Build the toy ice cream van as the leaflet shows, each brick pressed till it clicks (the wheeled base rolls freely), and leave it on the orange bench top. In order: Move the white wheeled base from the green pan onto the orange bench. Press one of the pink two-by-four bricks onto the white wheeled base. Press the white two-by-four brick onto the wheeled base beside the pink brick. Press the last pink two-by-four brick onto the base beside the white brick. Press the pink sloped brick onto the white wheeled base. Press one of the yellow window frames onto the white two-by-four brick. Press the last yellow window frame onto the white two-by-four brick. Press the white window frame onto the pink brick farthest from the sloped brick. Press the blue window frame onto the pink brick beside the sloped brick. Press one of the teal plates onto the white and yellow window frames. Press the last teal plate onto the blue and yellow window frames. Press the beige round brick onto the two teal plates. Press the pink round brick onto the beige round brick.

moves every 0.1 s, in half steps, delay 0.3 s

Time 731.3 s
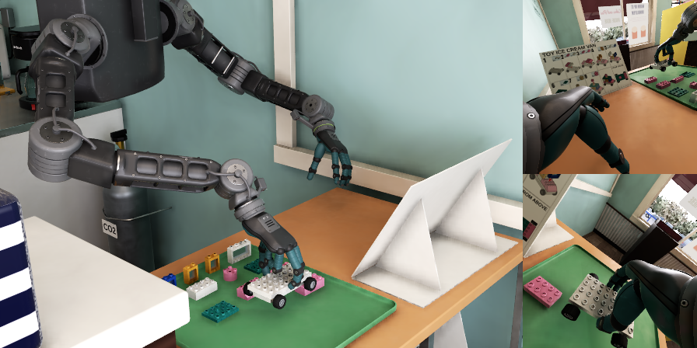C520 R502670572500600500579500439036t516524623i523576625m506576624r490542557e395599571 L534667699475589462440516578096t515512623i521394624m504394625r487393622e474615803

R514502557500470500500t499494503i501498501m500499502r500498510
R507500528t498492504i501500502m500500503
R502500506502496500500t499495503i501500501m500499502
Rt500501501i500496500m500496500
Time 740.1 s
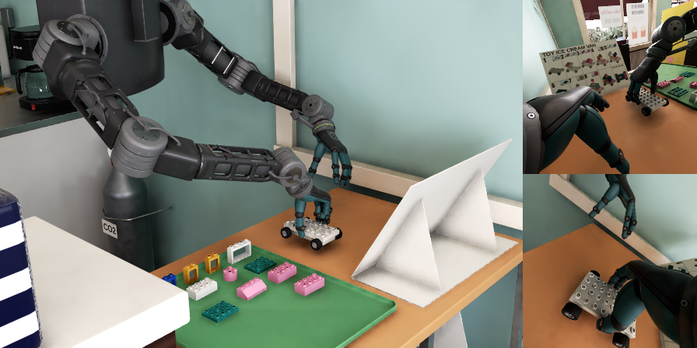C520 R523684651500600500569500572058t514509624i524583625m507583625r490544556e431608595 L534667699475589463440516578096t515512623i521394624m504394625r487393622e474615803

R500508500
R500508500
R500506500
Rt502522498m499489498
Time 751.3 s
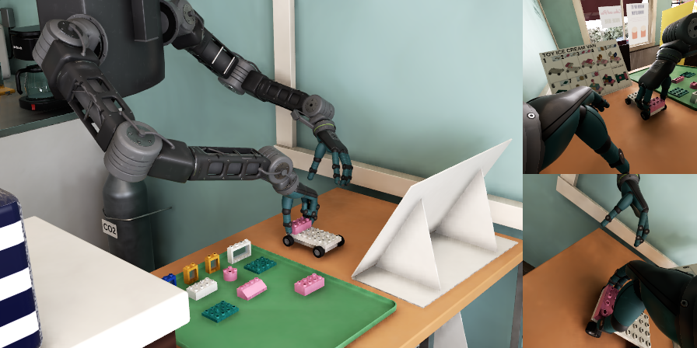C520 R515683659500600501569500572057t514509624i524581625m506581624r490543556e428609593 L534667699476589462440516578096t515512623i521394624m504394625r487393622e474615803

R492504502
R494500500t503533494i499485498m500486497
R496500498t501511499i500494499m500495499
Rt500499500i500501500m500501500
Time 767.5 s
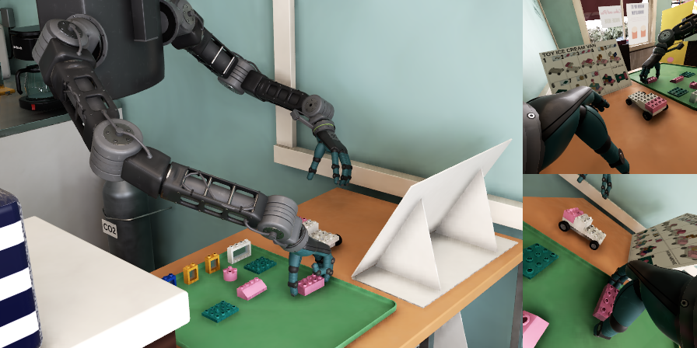C520 R518689594500600500572500569077t515501624i524593625m506592625r490540566e421605585 L534667699475589462440516578096t515512623i521394624m504394625r487393622e474615803

Rt500506500i500494500m500495500
Rt500506500i500495500m500495500
Rt500501500i500499500m500495500
Rt500508500i500496500m500497500
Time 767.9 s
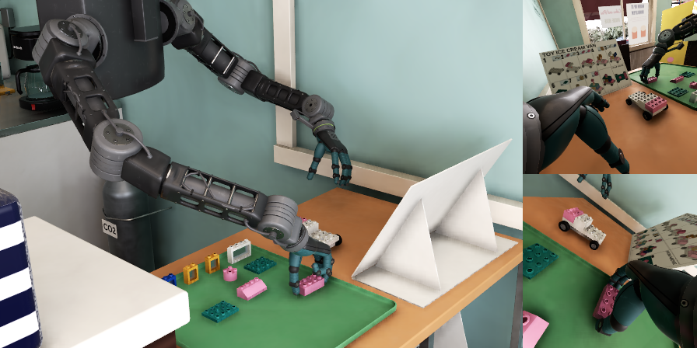C520 R518689594500600500572500569062t515509624i524585625m506586625r490540566e421605585 L534667699475589462440516578096t515512623i521394624m504394625r487393622e474615803

Rt501524497i499489499m500491498r500500498
Rt502539492i498482498m500484496r500500497
Rt503541490i498479498m499481496
Rt503542489i498478497m499480495r500500497
Ri499477497r500500497
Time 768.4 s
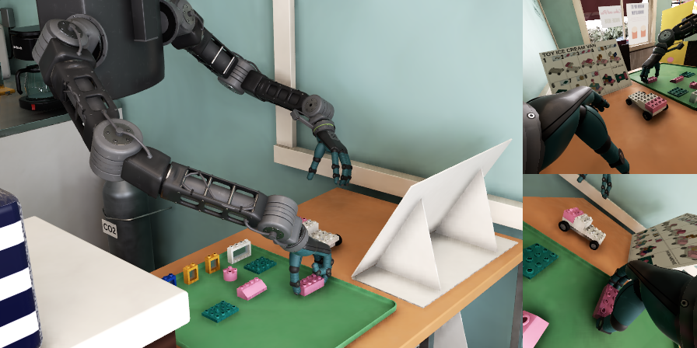C520 R518689594500600500573500569058t515511624i524584625m506584625r490540564e421605585 L534667699475589462440516578096t515512623i521394624m504394625r487393622e474615803

R500494500t504541489
R500480500r500501497
R502458502
R502432508
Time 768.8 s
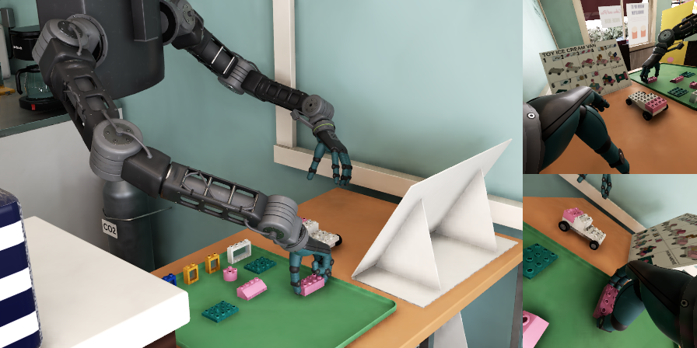C520 R518689594500600500573500569057t515511624i524583625m506584625r490540560e421605585 L534667699475589462440516578096t515512623i521394624m504394625r487393622e474615803

R505430532500498500500r500501498
R511452569500496500500
R518476599502494500500e518490505
R520490609502494500500r500501499
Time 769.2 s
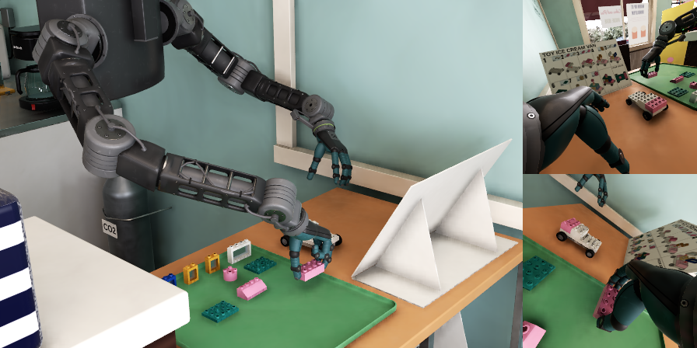C520 R518677597500600499572500569057t515511624i524583625m506584625r490542558e418600580 L534667699475589462440516578096t515512623i521394624m504394625r487393622e474615803

R520494607500494500500
R518496607500492500500
R518496609500492500500
R518496607500494500500e541502532
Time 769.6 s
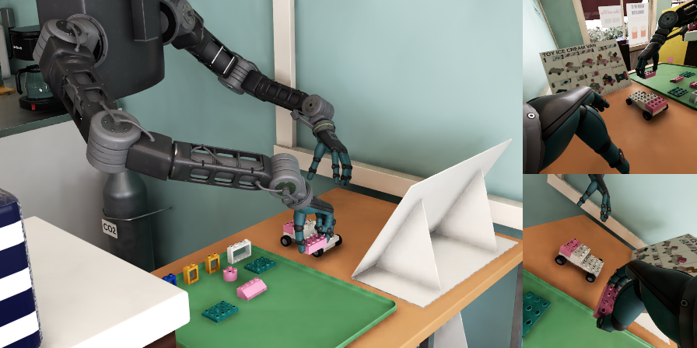C520 R522673618500600500569500572057t515511624i524583625m506584625r490543556e423600582 L534667699475589462440516578096t515512623i521394624m504394625r487393622e474615803

R516504593500496500500
R513516571500496500500
R506528546
R503530522
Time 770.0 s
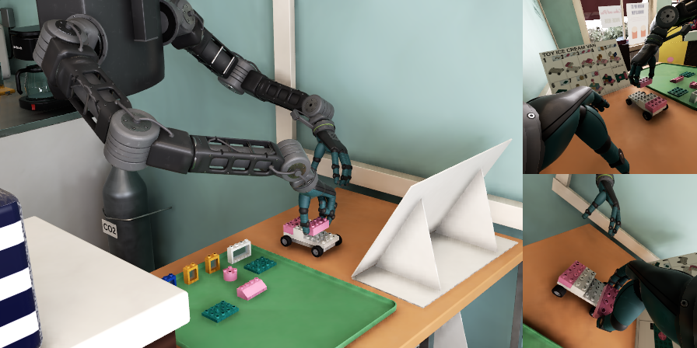C520 R525673641500600500566500575057t515511624i524583625m506584625r490543556e431601589 L534667699475589463440516578096t515512623i521394624m504394625r487393622e474615803

R502526504
R500514500
R500506500
hold
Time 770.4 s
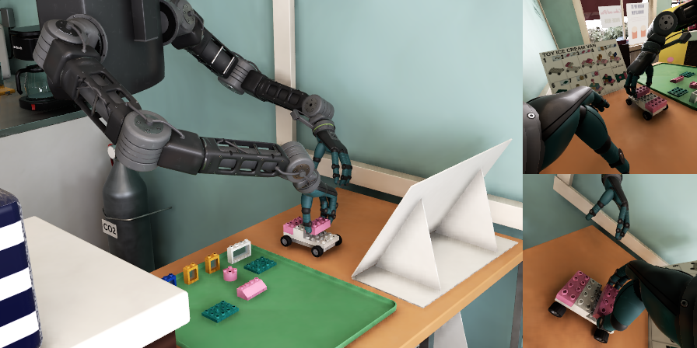C520 R526679647500600500565500576057t515511624i524583625m506584625r490543556e434604594 L534667699475589462440516578096t515512623i521394624m504394625r487393622e474615803

hold
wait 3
R498502502502502502500
R496504504
R496504506502502502500
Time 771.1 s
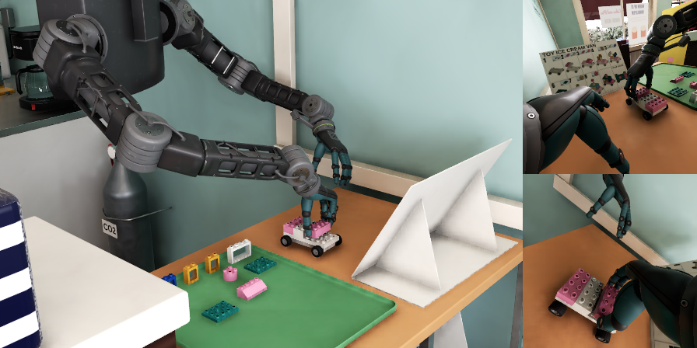C520 R526680647500600500565500576057t515511624i524583625m506584625r490543556e434604595 L534667699475589462440516578096t515512623i521394624m504394625r487393622e474615803

R496504504
R498504502
R498504500
R498506500
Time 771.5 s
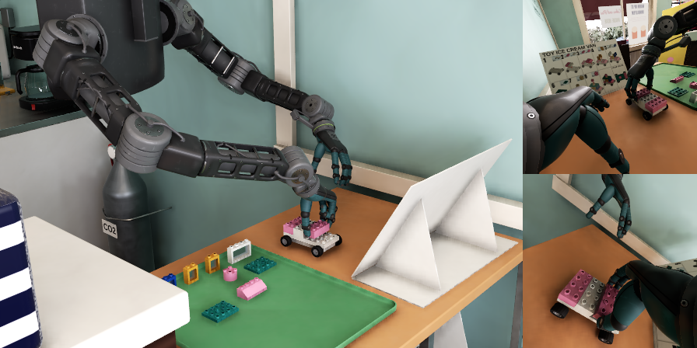C520 R526680648499600501566500575057t515511624i524583625m506584625r490543556e433605595 L534667699475589462440516578096t515512623i521394624m504394625r487393622e474615803

R500506500
R500504500
hold
hold
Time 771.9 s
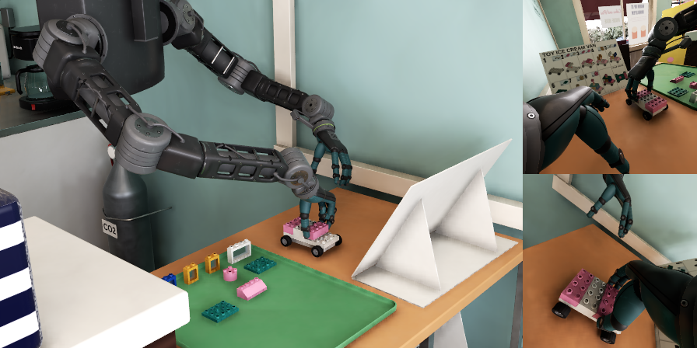C520 R525681648499600501566500575057t515511624i524583625m506584625r490543556e433605595 L534667699475589462440516578096t515512623i521394624m504394625r487393622e474615803

hold
hold
R500508502
R500512502
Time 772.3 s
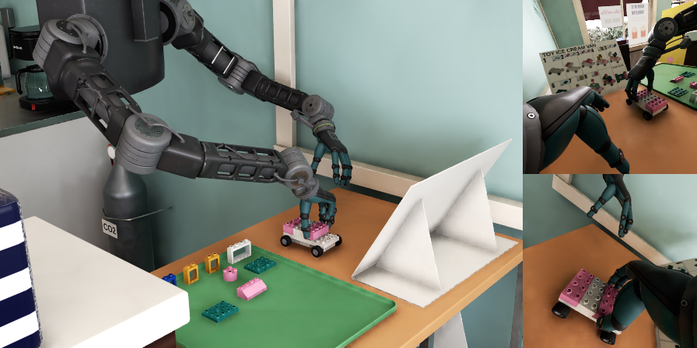C520 R525681648499600501566500575057t515511624i524583625m506584625r490543556e433605595 L534667699475589462440516578096t515512623i521394624m504394625r487393622e474615803

R498516502t505542488i497478496m500480496
R498520502
R496524502
R494526504
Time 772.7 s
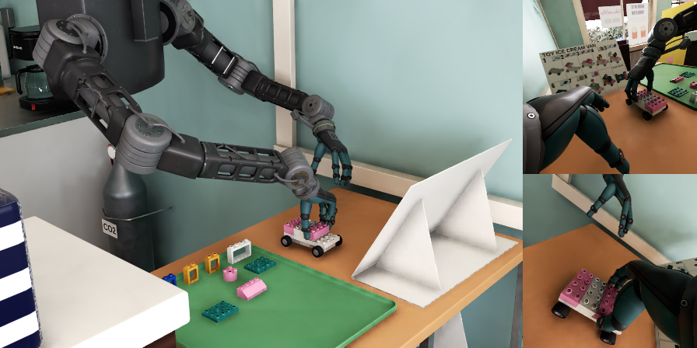C520 R526682648499600501566500575057t515511624i524583625m506583625r490543556e433606596 L534667699475589462440516578096t515512623i521394624m504394625r487393622e474615803

R492528504t503543489i499479497
R492530504
R492530504
R490528506
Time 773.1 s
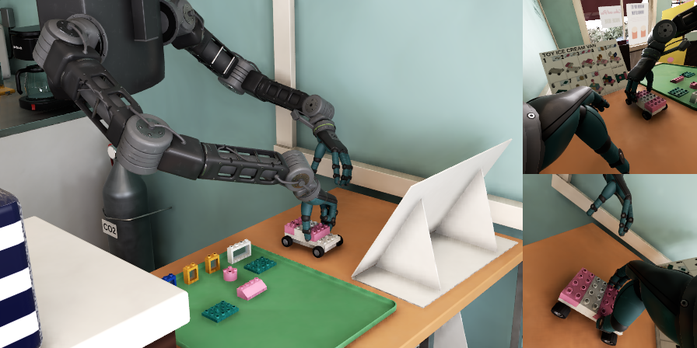C520 R526683647499600501566500575057t515510624i523582625m506582625r490543556e434606596 L534667699476589462440516578096t515512623i521394624m504394625r487393622e474615803

R490520506
R490510506
R492504504
R494500502t502533493i499485498m499486497
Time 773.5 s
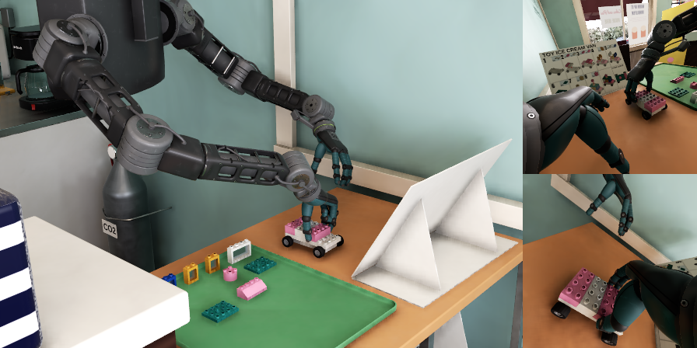C520 R526683647499600501566500575057t515510624i524582625m506582624r490543556e433606596 L534667699475589462440516578096t515512623i521394624m504394625r487393622e474615803

Rt500511499i500494499m500495499
Rt500499500i500501500m500501500
Rt500496500i500503500m500502500
Rt500495500i500504500m500504500
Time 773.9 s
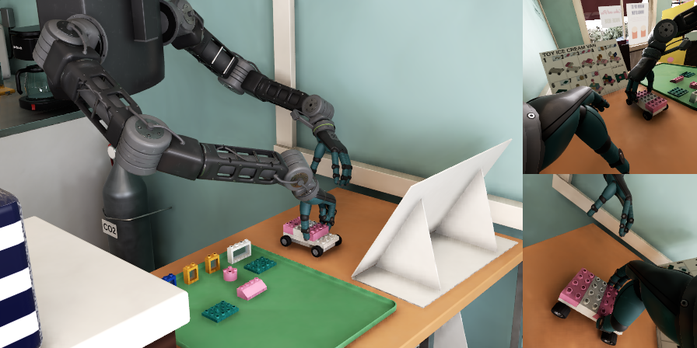C520 R525682648499600501566500575058t515510624i524583625m506583625r490543556e433606596 L534667699475589462440516578096t515512623i521394624m504394625r487393622e474615803

Rt500488499i500511500m500512500r500498504
Rt500493500i500509500r500499505
Rt500497500i500503500m500504500r500499505
Rt500502500m500498500r500499505
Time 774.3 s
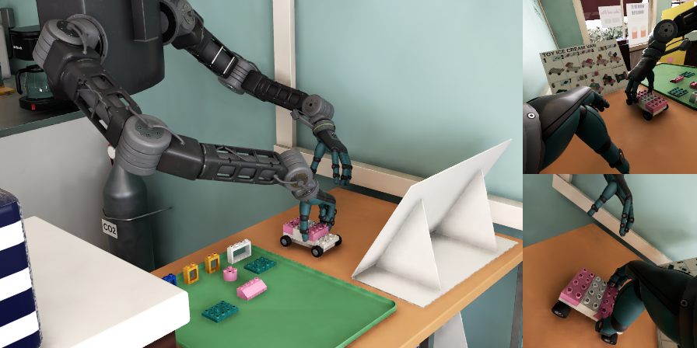C520 R525683648499600501566500575071t515503624i524589625m506589625r490542557e433606596 L534667699475589462440516578096t515512623i521394624m504394625r487393622e474615803

Rt500502500r500499505
Rr500499504
hold
hold
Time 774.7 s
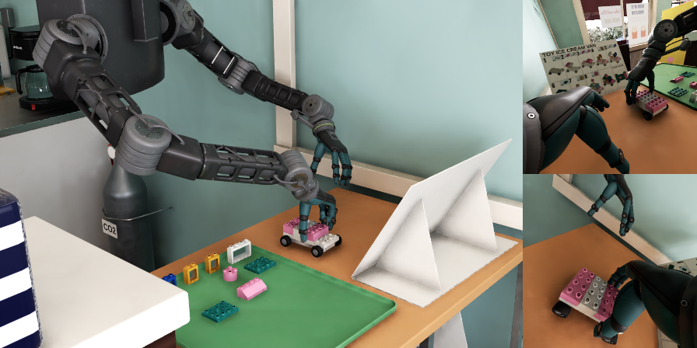C520 R525683648499600501566500575077t515501624i524592625m506593625r490541564e433606596 L534667699475589462440516578096t515512623i521394624m504394625r487393622e474615803

R500488500
R498474498e501482486
R491458486
R479450471
R462466448
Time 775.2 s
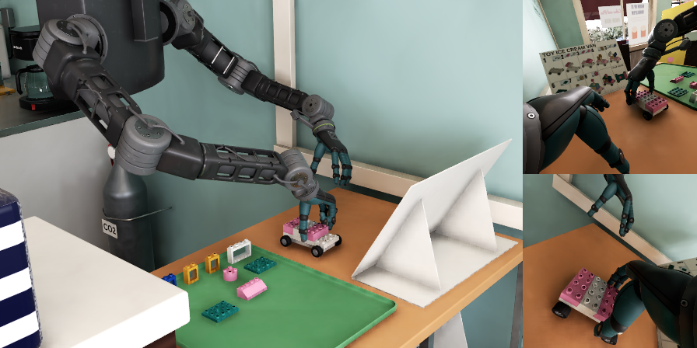C520 R525681648499600501566500575077t515501624i524592625m506593625r490540566e433605594 L534667699475589462440516578096t515512623i521394624m504394625r487393622e474615803

R449490430500500500500
R441506420
R441506418e436488453
R441508420500500500500e438484457
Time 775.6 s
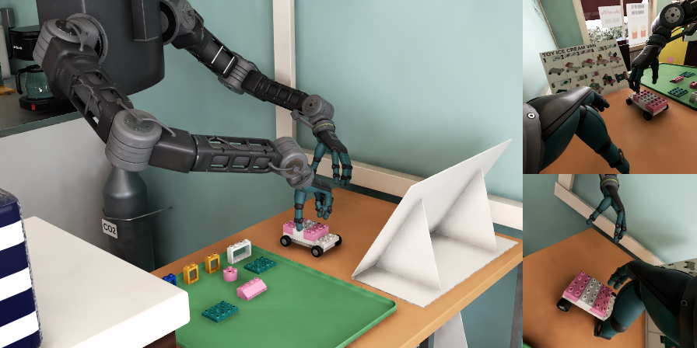C520 R520673640499600501566500575077t515501624i524592625m506593625r490540566e425601584 L534667699475589462440516578096t515512623i521394624m504394625r487393622e474615803

R443508420
R443508420
R441508420498498500500
R441506420
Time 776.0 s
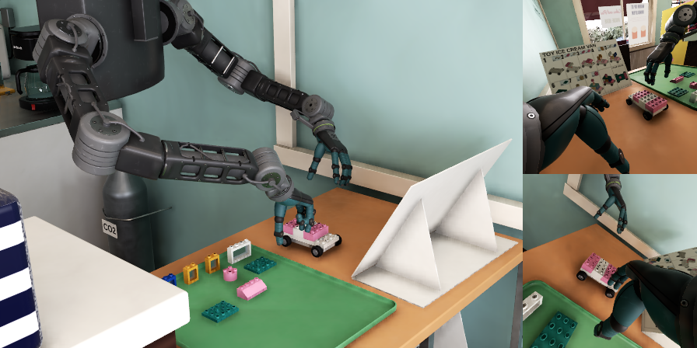C520 R507674622499600501566500575077t515501624i524592625m506593625r490540566e411598575 L534667699475589462440516578096t515512623i521394624m504394625r487393622e474615803

R443508420500500500500
R449506426
R455506436
R468504457e474486491
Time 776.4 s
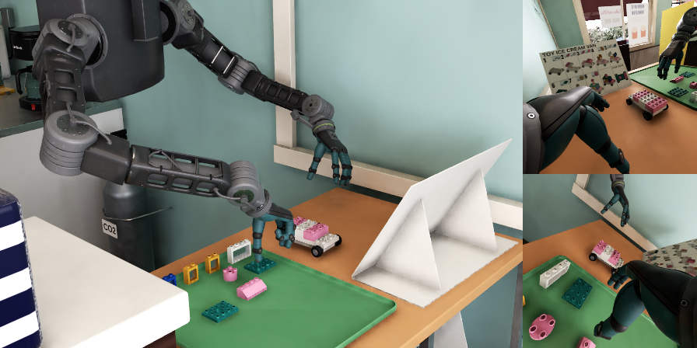C520 R495676605500600500566500575077t515501624i524592625m506593625r490540566e397596570 L534667699475589462440516578096t515512623i521394624m504394625r487393622e474615803

R481502473e486488493
R492502488
R496502496
hold
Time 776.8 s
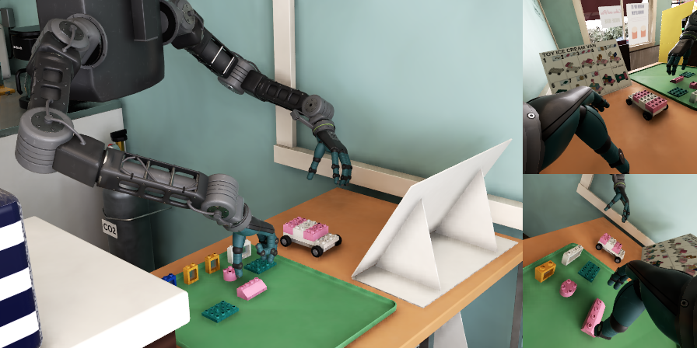C520 R486677593500600500566500575077t515501624i524592625m506593625r490540566e391593568 L534667699475589462440516578096t515512623i521394624m504394625r487393622e474615803

hold
R498512498
R496526498
R496544498
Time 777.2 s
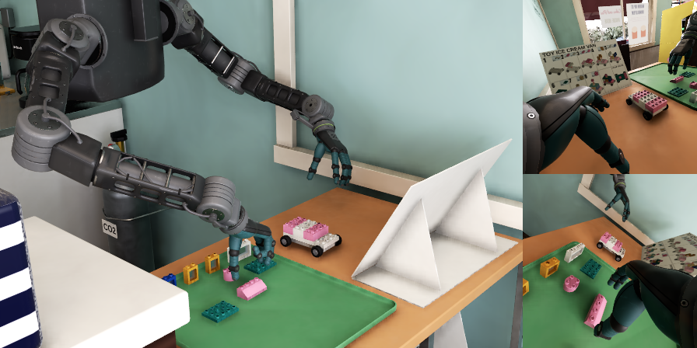C520 R486677592500600500566500575077t515501624i524592625m506593625r490540566e390593568 L534667699475589462440516578096t515512623i521394624m504394625r487393622e474615803

R498556500
R498550500498500498500
R500534500
R500516498
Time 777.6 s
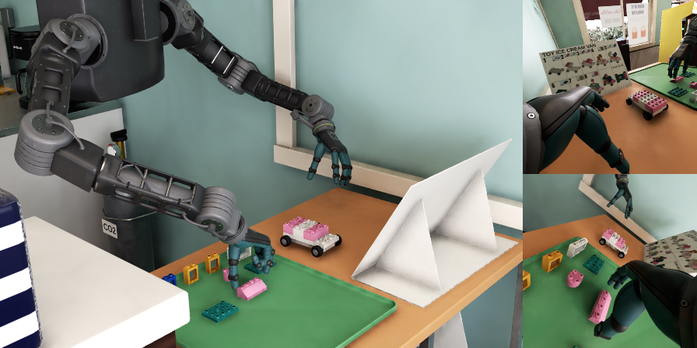C520 R485685591500600500566500575077t515501624i524592625m506593625r490540566e392597570 L534667699475589462440516578096t515512623i521394624m504394625r487393622e474615803

hold
hold
hold
Rt500507500i500494500m500495500
